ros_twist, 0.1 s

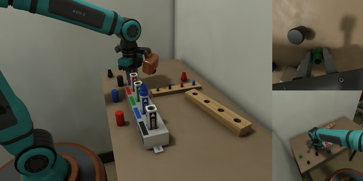R 511 46 23, 0 0 -100, 86 51 0, 26. Camera 266 -667 402, 29 82 -49, 92 -38 -9

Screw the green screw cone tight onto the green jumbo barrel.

twist: {linear: {x: -0.001, y: 0.000, z: 0.091}, angular: {x: 0.00, y: 0.00, z: 0.52}}
gripper: {position: 0.022}
